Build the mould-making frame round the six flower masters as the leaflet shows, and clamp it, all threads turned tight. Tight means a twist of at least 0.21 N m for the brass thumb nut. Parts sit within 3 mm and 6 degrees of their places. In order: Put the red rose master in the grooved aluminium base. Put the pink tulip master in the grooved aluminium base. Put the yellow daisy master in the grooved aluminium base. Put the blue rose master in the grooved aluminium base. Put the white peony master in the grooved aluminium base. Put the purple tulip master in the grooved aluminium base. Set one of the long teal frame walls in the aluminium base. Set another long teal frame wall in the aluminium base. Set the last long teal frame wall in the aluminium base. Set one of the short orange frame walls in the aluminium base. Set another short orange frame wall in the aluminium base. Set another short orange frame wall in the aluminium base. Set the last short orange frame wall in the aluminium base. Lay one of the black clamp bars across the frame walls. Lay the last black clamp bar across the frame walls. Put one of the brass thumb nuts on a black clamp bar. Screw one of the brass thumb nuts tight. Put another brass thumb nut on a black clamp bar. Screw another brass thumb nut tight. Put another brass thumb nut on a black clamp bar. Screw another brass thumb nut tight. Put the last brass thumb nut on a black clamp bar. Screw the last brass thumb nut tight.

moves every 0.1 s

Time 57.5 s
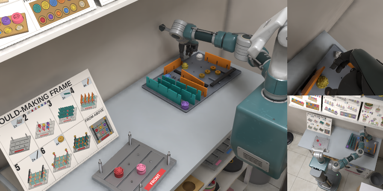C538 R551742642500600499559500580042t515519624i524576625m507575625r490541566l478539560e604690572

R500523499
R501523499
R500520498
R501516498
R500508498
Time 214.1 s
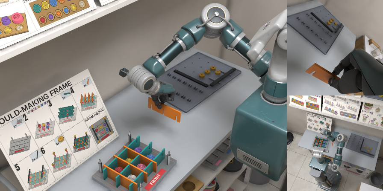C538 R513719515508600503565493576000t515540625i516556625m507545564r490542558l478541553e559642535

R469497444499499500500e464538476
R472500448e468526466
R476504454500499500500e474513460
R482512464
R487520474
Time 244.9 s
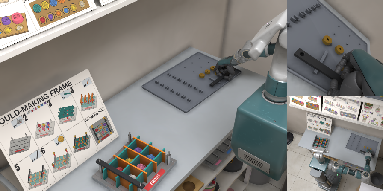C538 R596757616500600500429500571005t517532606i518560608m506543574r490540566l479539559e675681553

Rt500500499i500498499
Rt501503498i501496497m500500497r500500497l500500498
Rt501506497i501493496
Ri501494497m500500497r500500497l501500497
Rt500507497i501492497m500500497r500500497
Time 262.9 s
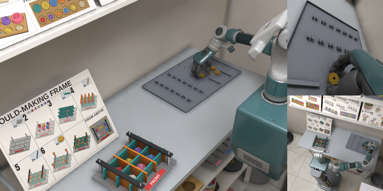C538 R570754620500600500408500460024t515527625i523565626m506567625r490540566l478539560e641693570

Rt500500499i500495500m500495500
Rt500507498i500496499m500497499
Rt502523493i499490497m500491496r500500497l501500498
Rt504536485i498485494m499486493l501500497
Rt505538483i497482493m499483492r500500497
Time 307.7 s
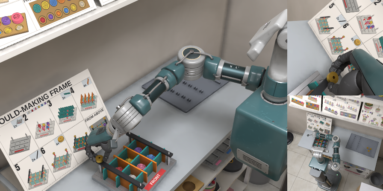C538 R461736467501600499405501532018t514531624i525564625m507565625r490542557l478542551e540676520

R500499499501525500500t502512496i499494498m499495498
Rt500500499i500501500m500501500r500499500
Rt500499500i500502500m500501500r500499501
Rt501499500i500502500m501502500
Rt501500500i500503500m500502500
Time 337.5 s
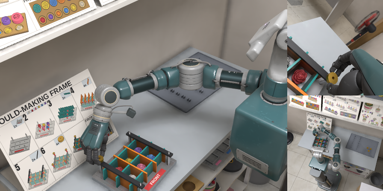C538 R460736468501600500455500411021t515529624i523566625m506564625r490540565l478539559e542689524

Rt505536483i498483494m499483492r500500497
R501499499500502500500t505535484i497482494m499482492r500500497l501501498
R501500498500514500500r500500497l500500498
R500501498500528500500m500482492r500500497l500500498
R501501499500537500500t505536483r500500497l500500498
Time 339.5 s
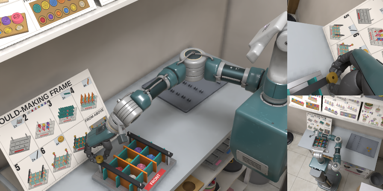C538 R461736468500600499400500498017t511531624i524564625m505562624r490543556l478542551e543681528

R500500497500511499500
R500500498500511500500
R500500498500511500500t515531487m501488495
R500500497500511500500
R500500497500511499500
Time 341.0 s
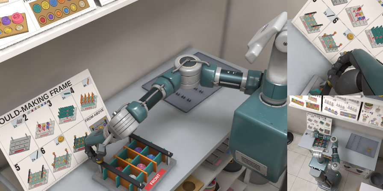C538 R459737467500600499414500550000t529553615i522558623m505560624r490543556l478542551e538681516

R506498499500507499500t491509497
Rt492507497m499486494
Rt491500500i499495498m499491496r500499502l500499501
Rt489484506i500505501m499502499r500496504l501499504
Rt487471508i501512502m500510501r500498508l500499505
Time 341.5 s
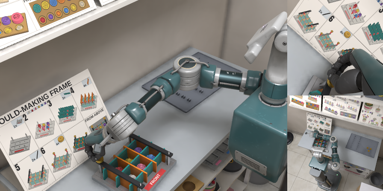C538 R459737467500600499417500556000t529553616i523559624m506561624r490541558l478541553e538681514

Rt489467509i501512502m500511501r500499505l500499504
Rt487464507m500509501r500500503
Rt485468504i500503500m500503500r500500502l500500502
Rt492491500r500500502
Rt499504500r500500502
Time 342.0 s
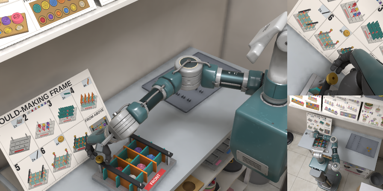C538 R460736467501600499417501556044t513513625i524571626m506572625r490540564l478540558e538681514

Rt502509500r500500502l501500501
hold
hold
Rl500499501
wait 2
R502500500500488500500t501498500i500502500m500502500
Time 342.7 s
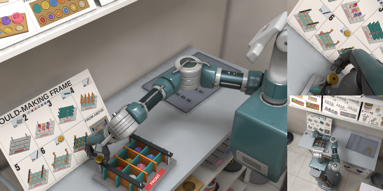C538 R460736467501600499417501556035t514521625i524571626m506572625r490540566l478539560e538681514

R502500501499475501500
R502500503499462501500i500502500e513521533
R502500502500456500500
R502501501500459500500
R501500500499467501500
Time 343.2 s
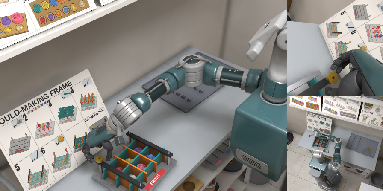C538 R461737468501600499400501497039t515520625i524574626m506574625r490540566l478539560e544687527

R501500499499481501500
Rt500504500i500497500m500497500
R501500499500499500500t500510500i500491500m500492500
Rt500513500i500487500m500488500
Rt500503500i500496500m500497500
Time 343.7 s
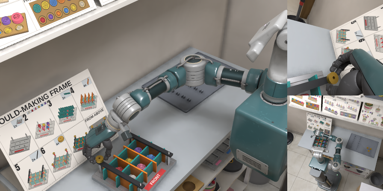C538 R461737467500600499402500480023t515528625i524566626m506566625r490540566l478539560e545689530

Rt501512496i499495498m500495498r500500498l501500499
Rt503526490i498488495m500490495r500500497l501500497
Rt504538483i497481493m499483492r500500497
Rt504536483r500500497l501500497
Rt505536483i497481493m499483492r500500497
Rr500500497l500500498
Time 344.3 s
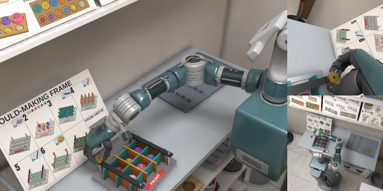C538 R461737467500600499402500480018t514531624i524564625m505564624r490540562l479539556e545689530

Rr500500497l500500498
R500499500500504500500
R500499500500509500500r500501497l500501498
R500499499500511500500
R500499500500511500500e497494496
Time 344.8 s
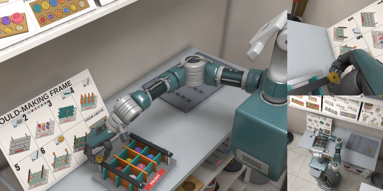C538 R461737467501600499401500490018t513531624i525564625m505564624r490540558l479540553e544688529

R500499500500511500500m501483493r499501499l500501499
R500499500501512500500
R500499500501512500500t509534485m500484493r500501499l500501499
R500499500501512500500t510533485i496483494r500501499
R500499500500512500500t511532486i496485495
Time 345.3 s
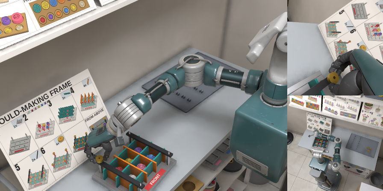C538 R461737467501600499400501509018t510531624i525563625m505564625r490542556l478541551e543687526

R500499500500512500500t511531487m500485494r500502499
R500499499500511500500t512530487m500487494
R500499499500511500500t512529488m500488495
R500499499500512500500
R500499499501512500500t514528489
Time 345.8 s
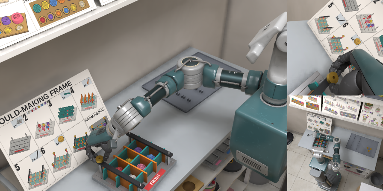C538 R461737467501600498404501528017t509531623i525563625m506564625r490543556l478542551e541686523

R500499499501512500500t515528489i496485495
R500499499500511500500
R501499500500507500500
Rt509522492i498490496m500491496
Rt503508498i499497499m500496499
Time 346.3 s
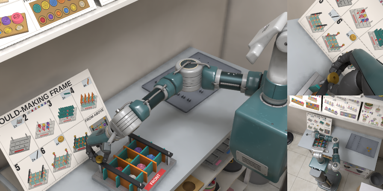C538 R461737467500600499409501541019t513530624i524563625m506565625r490543556l478542551e540686519

Rt500499500i500501500m500499500
Rt500499500i500501500m500501500
Rt501499500i500502500m500502500
Rt501499500i500502500m500502500
Rt501494500i500505500m500505500r500499501l500499501
Rt502492500i499508500m500506500r500499502l500499504
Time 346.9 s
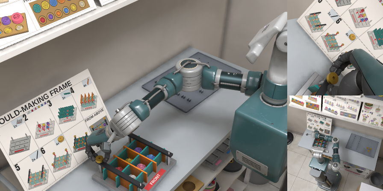C538 R461737467501600499409501541027t512526624i524567625m506568625r490543556l478541551e540686519

Rt502495500i499505500m500503500r500498506l500499503
Rt502499500r500499504l501499506
Ri500499500r500497504
Rr500498504l501499504
hold
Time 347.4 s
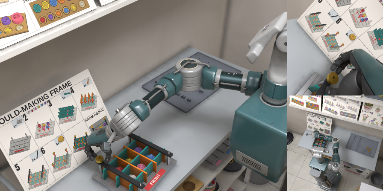C538 R461737467501600499409501541035t515521624i524572625m506571625r490539563l479539558e540686519

hold
R501489500r500501501
R502479501t500499500i500502500m500502500r500501501
R507472509r500501501e504484511
R515474518
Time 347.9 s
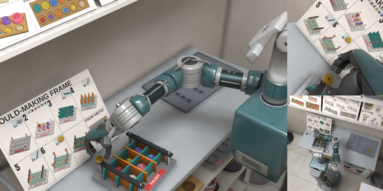C538 R461730468500600499409501541037t515521624i524573625m506573625r490540565l479539559e540683521

R522480530500498500500
R528491538500495500500
R533497546500492500500
R538502549500490500500e541502556
R539503551500490499500e547501554
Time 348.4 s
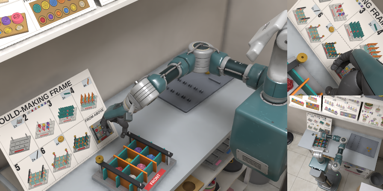C538 R476725488500600499405500532038t515520624i524574625m506573625r490540566l479539559e554681544

R539503552500492499500e551502549
R539504552500492499500e555504544
R539504552500492500500
R538504551500492500500
R538504551500492499500
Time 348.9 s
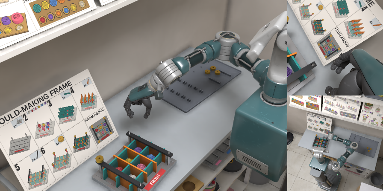C538 R496727516499600499402499518038t515520624i524574625m506573625r490540566l479539559e584683566

R538504551500492499500
R538504551500492499500e566501517
R538504551500492500500
R538504551500492500500
R538504551500492500500
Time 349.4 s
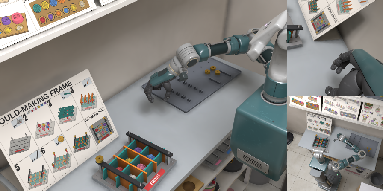C538 R516729543500600499400500503038t515520624i524574625m506573625r490540566l479539559e617685574

R538504552501493499500
R538504552501493499500
R538504551500492499500
R538503551500491500500
R538503551500492500500
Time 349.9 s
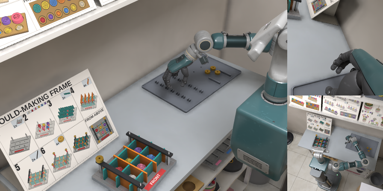C538 R536731570500600499401500489038t515520624i524574625m506573625r490540566l479539559e641686571

R538504551501492500500e524499493
R538504551501492500500e519497494
R538503551501492500500
R538503551500492499500
R538504551500491499500
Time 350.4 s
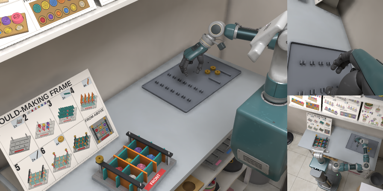C538 R556733597500600499403500476038t515520624i524574625m506573625r490540566l479539559e650686568

R538504551500491500500
R536505548501490500500
R534507544501489499500
R529511539501492499500e476504507
R525516533e477502507
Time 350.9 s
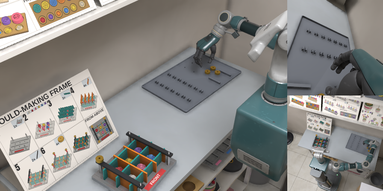C538 R574737622499600499408499460038t515520624i524574625m506573625r490540566l479539559e643688570

R517519521e483505504
R509518510
R503513501
hold
hold
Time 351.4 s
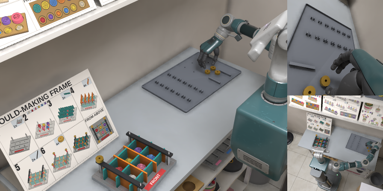C538 R578745628500600500408500460038t515520624i524574625m506573625r490540566l479539559e639690571

hold
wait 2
R499499498
R499498497
hold
hold
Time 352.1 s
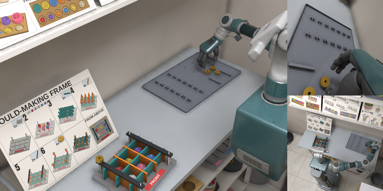C538 R578744628500600500408500460038t515520624i524574625m506573625r490540566l479539559e639690571

hold
R500507498e494500501
R500514498e493502501
R500518498
R501517498
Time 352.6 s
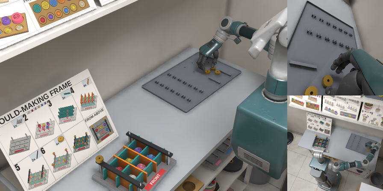C538 R578749628500600500408500460038t515520624i524574625m506573625r490540566l479539559e638691571

R501514498
R500512498
R500507498
hold
hold
Rt500503500i500497500m500497500
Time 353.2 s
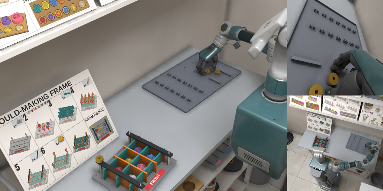C538 R578754628500600500408500460038t515520624i524574625m506573625r490540566l479539559e637693571

Rt500505500i500495500m500495500
Rt500505500m500495500
Rt500504500i500495500m500495500
Rt500504500i500495500m500495500
Rt500504500i500495500m500495500
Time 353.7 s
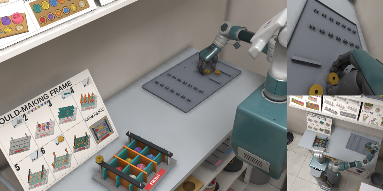C538 R578754628500600500408500460025t515526624i524566625m506566625r490540566l479539559e637693571

Rt500501500i500495500m500495500
Rt500501500i500499500m500499500
Rt502516496i499494498m500494497r500500499l500500499
Rt503531488i498487495m500488493r500500497l500500497
Rt505539482i497482493m499482491
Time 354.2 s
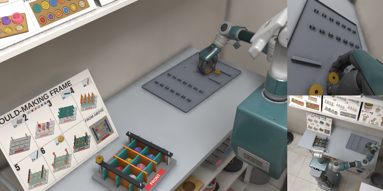C538 R578754628500600500408500460019t515530624i524564625m506564625r491540564l479539557e637693571

Rt504536484r500500497l501501497
Ri497480492m500481491r500500497
R500495498l501501498
R500490498t504536483r499500497l500500498
R500485498
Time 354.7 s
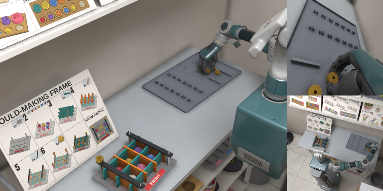C538 R578752628500600500408500460018t515530624i525563625m508563625r490540559l479540554e638692571

R500484498i496482493m497482492r500501497l500500498
R500489498
hold
Ri497481493r499501499l500501499
hold
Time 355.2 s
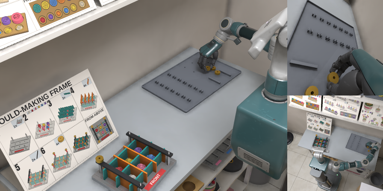C538 R578749628500600500408500460018t516530624i523564625m504563625r490541557l479541552e638691571

R500497498
R498488496t502535483i498480492r500501499l500501499
R495479491
R488476480
R480479470500498500500
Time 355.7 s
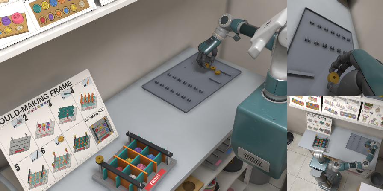C538 R575742623500600500408500460017t515531624i525563625m504563625r490542556l478542551e642689570

R476484466500489500500e499495501
R474489465499479500500t503535484m502481491r500501500e485498504
R469492459499475500500e482500504
R465493451499477500500e483501504
R463492447500479500500e482501504
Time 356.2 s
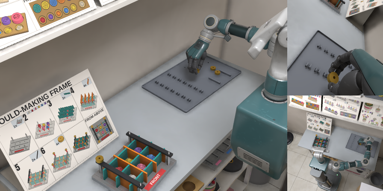C538 R559737602500600500428500431017t513531624i526562625m508565626r490543556l478542551e638687571

R463492447499479500500e477501504
R463493447499479500500t507535483m497479489e473502504
R462493448499480500500e468501504
R462493447500480500500
R463493447500480500500t508535484i495482493
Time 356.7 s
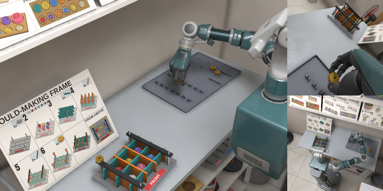C538 R539734576501600500458500409017t514531624i525562625m502563625r490543556l478542551e624688573

R463493447500480500500
R463493448499480499500e453500497
R462493448499480500500t503535483i497480492m503483492e451499494
R462493448499480500500e448499490
R463493447500480500500t500536483m502484493e445499486
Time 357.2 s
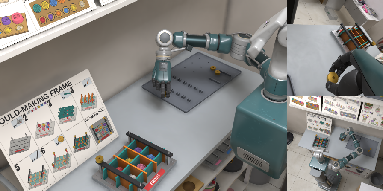C538 R520730549502600499493499400017t518530624i524563625m506562625r490543556l478542551e600688571

R463493447500479500500e445497482
R463493447500480500500e443498477
R463493448500480500500e441497471
R463493447500479500500e443494465
R464494448500478500500e442494458
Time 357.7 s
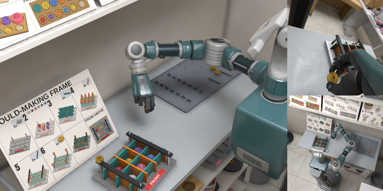C538 R501727523502600500530499405018t517530624i524563625m506563625r490543556l478542551e570686558

R469496454500476500500e448493455
R473498462500475500500t501536484m499482491e453493452
R476503465500483500500e462489456
R477509466e470494461
R483513476e482501473
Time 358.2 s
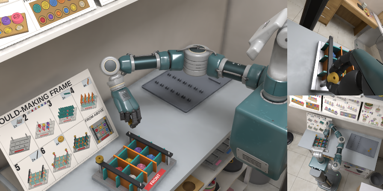C538 R487729504503600500555498417017t515530624i524563625m504563625r490543556l478542551e548682536

R492517486
R498512495
hold
Rm501481490
hold
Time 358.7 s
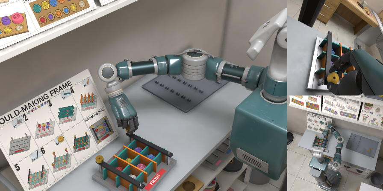C538 R485733502503600500555499416017t515530624i524563625m503562625r490543556l478542551e546684532

hold
hold
R502500500
hold
hold
Rt502535483
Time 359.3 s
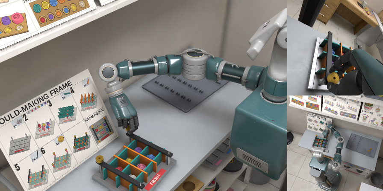C538 R485733502503600500555499416017t515530624i524563625m503562625r490543556l478542551e546684533

hold
hold
R501503499
R502506498500500501500
R502507498
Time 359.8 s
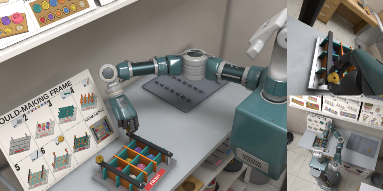C538 R486734502502600500555499416017t514530624i524563625m503563625r490543556l478542551e547685533

R501505499
R501503500
hold
hold
R501501499500515502500
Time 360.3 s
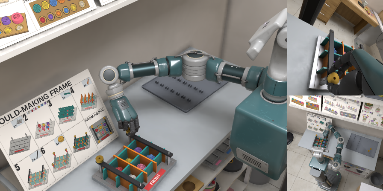C538 R486736502502600500555499416017t513530624i524562625m503562625r490543556l478542551e547686533

R501501499500531503500e524505533
R501501499500547502500
R501501499500556501500e541500545
R500501499500559501500
R500501499500556501500e535481532
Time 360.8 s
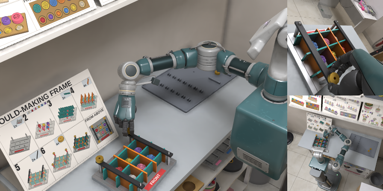C538 R486736502500600500479500402017t513530624i524562625m503563625r490543556l478542551e564686553

R500501499500550501500
R500501499500543501500e519472514
R500501499499538500500
R500501499500536500500e504467500
R500501499500536500500
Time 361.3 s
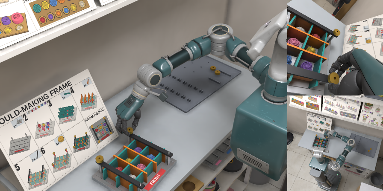C538 R486736501500600500417500444017t513530623i524562625m503563625r490543556l478542551e572671559

R500501499500535500500e500492499
R500501499500535500500e498518501
R500501499500541500500i496481492m502480490e492529498
R500501499501548499500
R499501499500555499500
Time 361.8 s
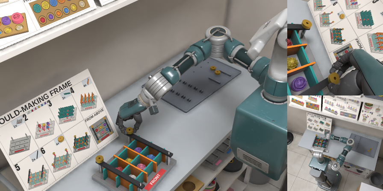C538 R486736501500600499401500510017t512530623i522562625m502563625r490543556l478542551e569675557

R499501500500559500500
R500500500500562500500e461504463
R500500500501563499500
R500500500501563499500e463510455
R501500500500562499500
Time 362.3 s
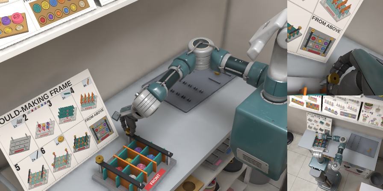C538 R485736502499600499462501593017t512530624i522562625m502562625r490543556l478542551e551679539

R501500500500562500500e475508460
R502500500500562499500
R502500500500557499500
R502500500500548500500
R502499499500534501500t502521493i499489496m503487494e492484479
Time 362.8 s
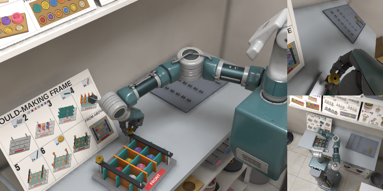C538 R485736502500600499559501580017t512530624i522562625m502562625r490543556l478542551e540676521

R502499499500517500500t500502500i500499500m500499500
Rt500499500i500501500m499500500
Rt500499500i499502500m499501500
Rt500499500i499502500m500502500
Rt500498500i500502500m500502500
